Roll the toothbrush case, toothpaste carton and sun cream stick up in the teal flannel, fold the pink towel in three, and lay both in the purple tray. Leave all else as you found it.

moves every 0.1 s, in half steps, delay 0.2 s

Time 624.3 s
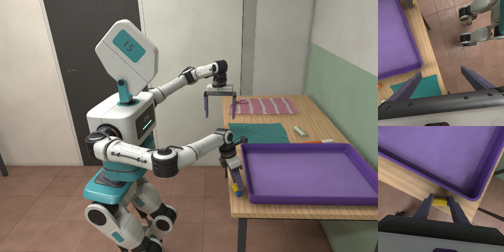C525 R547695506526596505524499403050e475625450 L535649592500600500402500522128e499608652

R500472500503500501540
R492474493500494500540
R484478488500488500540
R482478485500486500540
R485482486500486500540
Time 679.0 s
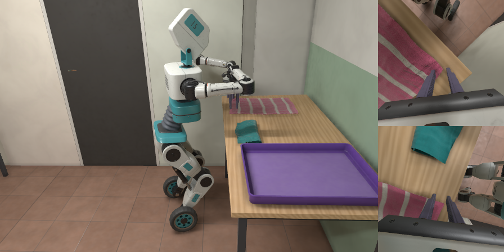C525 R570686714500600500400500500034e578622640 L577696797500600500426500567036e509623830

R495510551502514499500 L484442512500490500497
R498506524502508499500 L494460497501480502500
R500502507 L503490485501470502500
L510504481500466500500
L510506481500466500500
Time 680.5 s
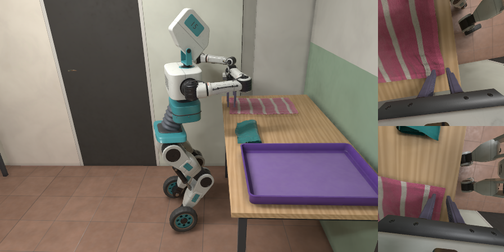C525 R569688726500600500401500512034e577624651 L577688791500600500401500512033e512619828

R492538502 L497538502500502500500
R492548502500502500500 L497548502
R497546502 L498546501500502500500
R498534501 L498536501
R500520500 L501522502
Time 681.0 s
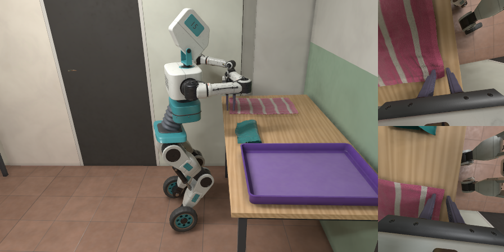C525 R568698726500600500401500514034e577628652 L576698791500600500401500514033e512623828

R500510500
R500504500500500500494 L500504500500500500495
R503504498 L503506501
R506504499498500501488 L504504500501500502489
R509504499 L507504500
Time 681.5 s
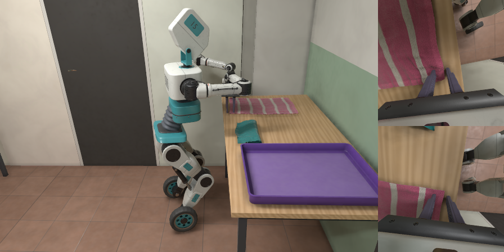C525 R568700727501600500401501514034e577630652 L577700791501600500401501514033e512624828

R508504498501500502470 L507504500499500503475
R510504497 L511504498
R510504497 L511504498500500500500
R512506497 L511504498
R511506498 L509504499
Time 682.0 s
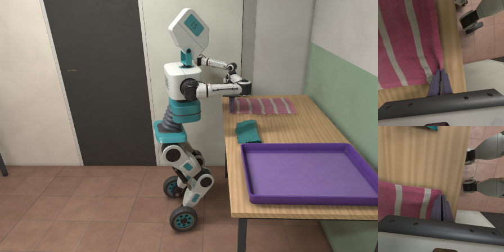C525 R570700726500600501401500514003e577630651 L579700791500600500401500514004e514624827

L506504499
R505504497
hold
hold
hold
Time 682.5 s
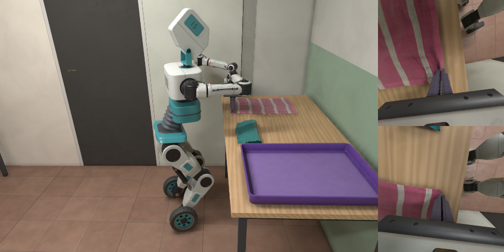C525 R571700726500600501401500513003e577630651 L580700790500600500401500514004e515624827

R490490499 L491488501
R475474501 L476474502
R452470505 L453470507
R432478510 L432478510
R421488511 L421488511
R416494511 L416494511
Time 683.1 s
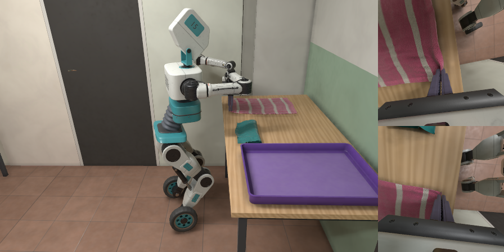C525 R564695727500600501401500514003e577627653 L573695791501600500401501514004e506623831

R415498510 L416498511e426496520
R420496509 L420496509e432502514
R433490509 L432490507e439506510
R448480507 L448482507
R477466504 L477466504
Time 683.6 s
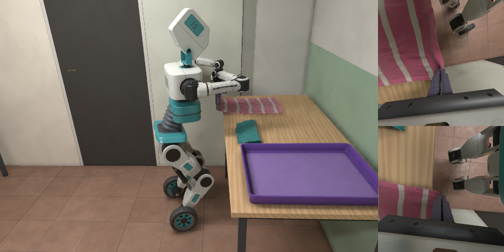C525 R542693730500600500401500514003e574626663 L550693794501600500401501514004e486624836

R504454500 L504452500
R535454496 L536452495
R558462492 L559462494
R579478489 L577478490
R590490487 L590492487e584482477
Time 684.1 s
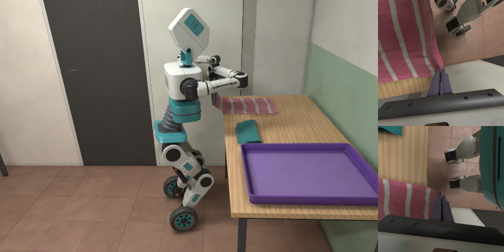C525 R542683730500600501401500514003e575620661 L551683795500600500401500514004e490621835

R595496489 L597498488e583484472
R597498488 L597498488e580488467
R594502487499500498500 L592502488e576488463
R588508488 L589506490e572496461
R580516491 L582516490e560502463
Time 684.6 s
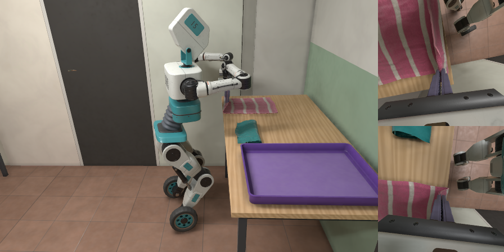C525 R567680727499600500401499514003e577621652 L576681791499600500401499514004e513617827

R571526491 L571528491
R559536491 L560536495
R550540494 L551540496
R542540496 L544542495
R536540495 L539542496
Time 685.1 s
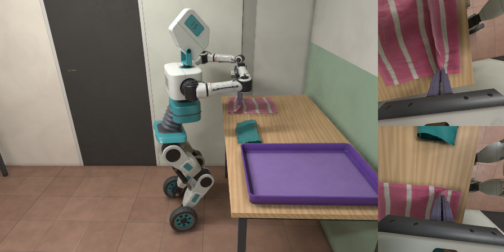C525 R587687724500600500401500514003e577625650 L595687788499600500401499514004e528619817

R532538495 L532540495
R528534496 L528532496
R518518499 L515518498
hold
R500500500 L500500500
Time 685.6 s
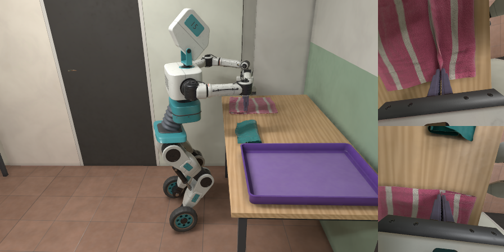C525 R596697723500600500401500514003e577630650 L605697787500600500401500514004e534624811

hold
hold
R507500500 L503500501
R517500497 L506500499
R521500497 L508500498
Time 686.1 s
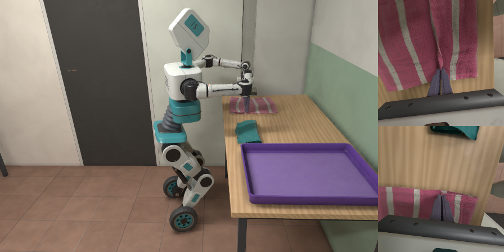C525 R596697723500600500401500514003e577630650 L605697787500600500401500514004e534624811

R522500499 L507500500
R521500500 L507500500
R520500498500500500532 L506500499500500500530
R518500499 L509500499
R515500498 L513500499
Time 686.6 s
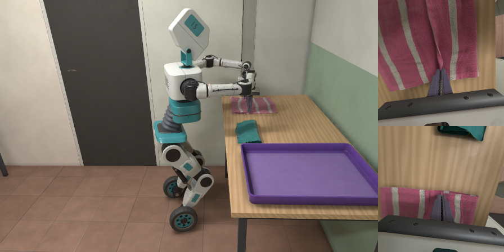C525 R602697722500600500401500514003e577630651 L607697787500600500401500514004e535624809

R515500498 L515500498
R518500499 L517500497
R518500499 L520500498
R521498497 L522498499
R527488498 L526488497
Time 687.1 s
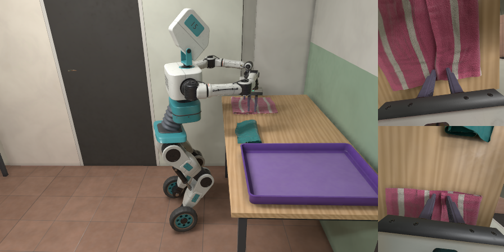C525 R607697722500600500401500514035e577630653 L611697786500600500401500514034e539625805

R532474500 L531476498
R534460506500494500500 L529460506500494500500
R532452511499488498500 L523450512500488500500
R521462516499486498500 L510460517502484499500
R510478517502486499500 L500480516502486499500
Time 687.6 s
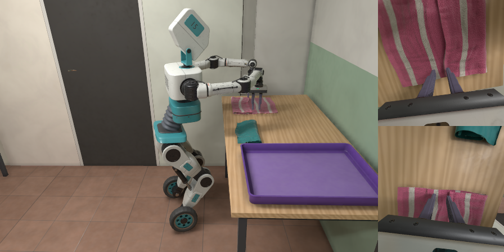C525 R615691722499600500401499511035e575625659 L618691787500600500401500511034e544622796

R503492510 L498492513500492500500
R502496503500498500500
hold
R500500500
B501500500
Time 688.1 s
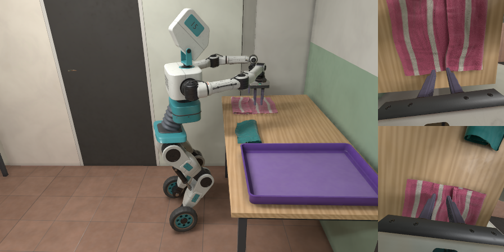C525 R617686725500600500400500503035e574624663 L619686790500600500400500503034e544621797

B509500497
B523500492
B539500487
B549499484
B552499484
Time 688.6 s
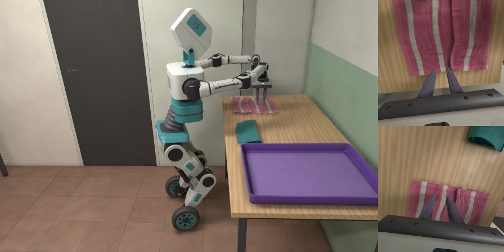C525 R626686723500600500400500505035e583624662 L630686788500600500400500505034e555621797

B548499485
B539500487
B525500491
B509500497
hold
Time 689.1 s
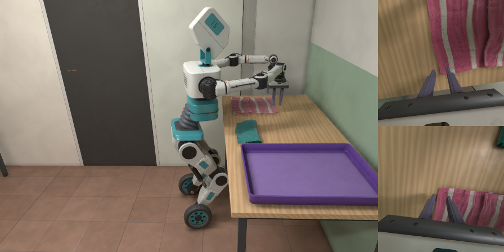C525 R651687719499600500401499510035e604624661 L658687784499600500401499510034e584621796

hold
hold
hold
hold
R500502500 L498502501
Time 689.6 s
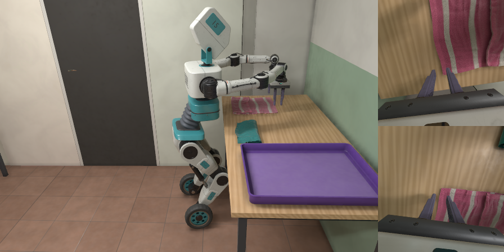C525 R651686719500600500401500510035e604624661 L657686784500600500401500510034e583621797

R498522501 L494522501
R495542503 L490542503
R495554503 L491554505
R498554501 L495554503
R499542498 L496542500
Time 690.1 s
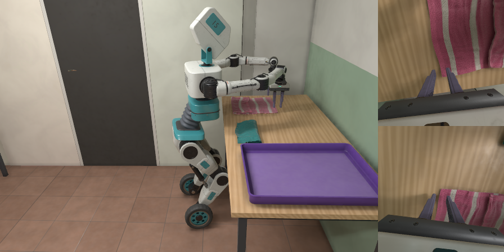C525 R650694720500600500401500510035e604627661 L656694785500600500400500510034e582624799

R500524500 L498524501
R498510501 L500510500
R498504501500500500494 L500504500500500500494
R498504501 L497504499
R494504501500500500488 L496504500500500500488
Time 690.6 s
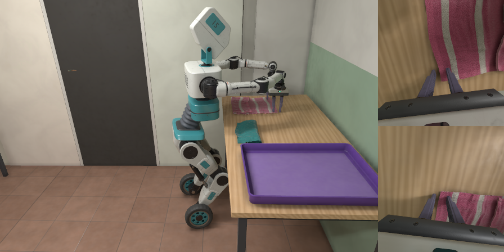C525 R650700720500600500401500510034e604631660 L655700785500600500400500510034e582627800

R492504502 L494504501
R491504501500500500470 L492504502500500500472
R491504501 L489506502
R489504502 L488506500
R489506502 L489506502
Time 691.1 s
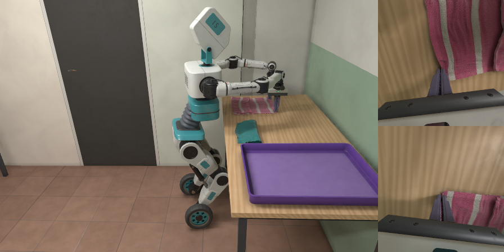C525 R648700720500600500401500510003e604631659 L653700785500600500401500510003e580627803

R491506501 L490506503
R493506500 L492506502
hold
hold
hold
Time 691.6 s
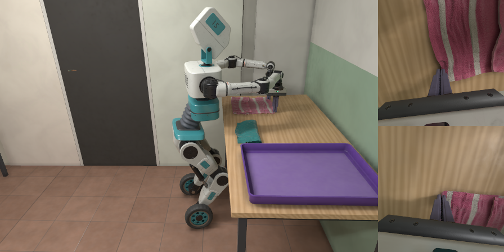C525 R646700720501600501401500510003e604631657 L652700785501600500400501510003e579626805

R487484501 L486484504
R473462502 L472462504
R459442505 L461442504
R449434504 L452434505
R440434505 L443436505
R434440506 L439442506
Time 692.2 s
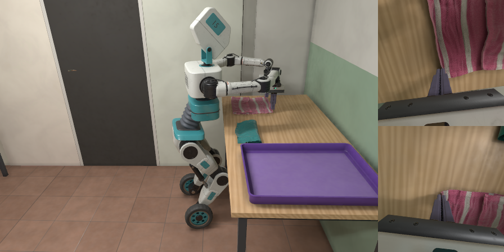C525 R639690721501600501401500510003e605625653 L645690786501600500401501510003e573621813

R429452504 L431450505
R422462506 L425460506
R417476509 L419474508
R414488508 L414488508
R414496508 L413498509e436500542
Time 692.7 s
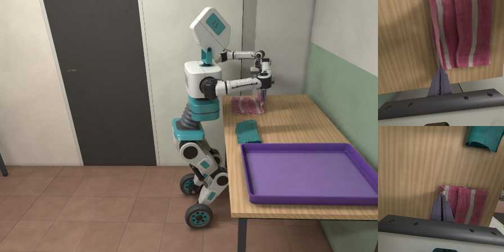C525 R620677723501600501401501510003e605619649 L627677788501600500401501510003e559616826

R414504508 L414504508e436500537
R422514508 L421514507
R431524508 L430524506
R443532505 L441532506
R451538503 L452538505
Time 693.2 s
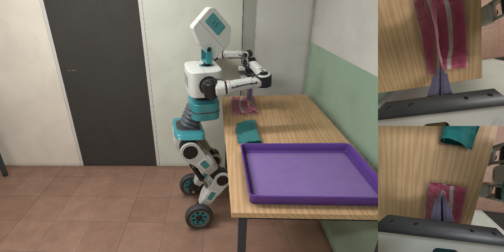C525 R597678725501600500401501510003e605619651 L604678790501600500401501510003e542618836

R458540504 L461542504
R465540504 L465542504
R470542504 L467540503
R469542502 L467540503
R469538502 L471538503
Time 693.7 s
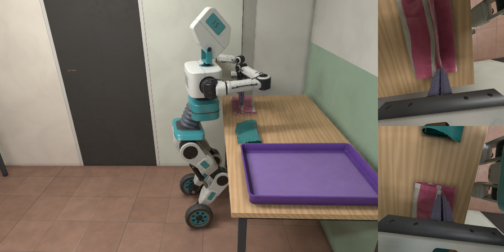C525 R585688726500600500401500510003e605625654 L592688791500600500400500510003e533623839

R474532503 L476532502
R485518502 L485518502
hold
hold
hold
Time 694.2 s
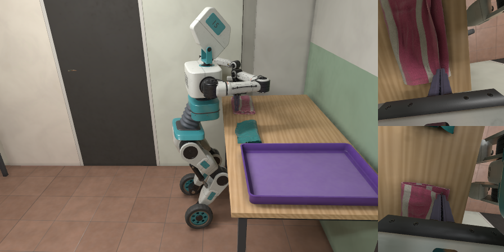C525 R579696727500600500401500510003e605628656 L586696792500600500400500510002e528625840

R497500499 L491502501
R493500500 L483502503
R491500501 L479500503
R491502501500500500532 L480500502500500500532
R489502502 L483500503
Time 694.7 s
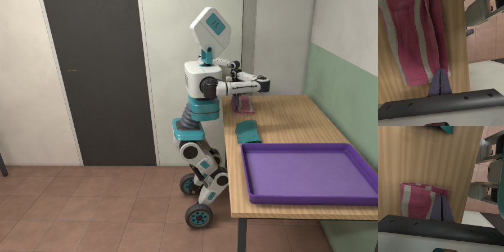C525 R578696727500600500401500510003e605628657 L583696792500600500401500510002e525625841

R487500501 L485500502
R484500500 L485500502
R483500503 L485500502
R483500503 L482500501
R480498502 L478498501
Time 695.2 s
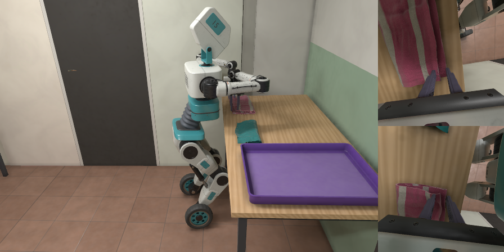C525 R574696727500600500401500510035e604628659 L578696792500600500400500510034e521626842

R471486503 L471486503
R468474505499498498537 L470474501500500500538
R493466511498500492500 L496466489499500494500
R521464520497500488500 L528464477500500488500
R537474520499500487500 L544476472499500487500
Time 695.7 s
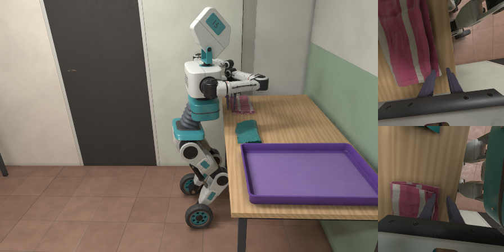C525 R568692729501600500400501510035e603625664 L572692793501600500401501510034e515626842

R537488516501500490500 L544490477498500489500
R523496508499500494500 L527496487499500494500
R510500501499500498500
hold
hold
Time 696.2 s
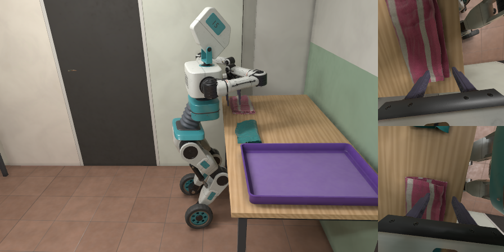C525 R575688732510599499401510510072e602621666 L581688787510599499401510510072e522625841

hold
hold
R498500501
L498502501
hold
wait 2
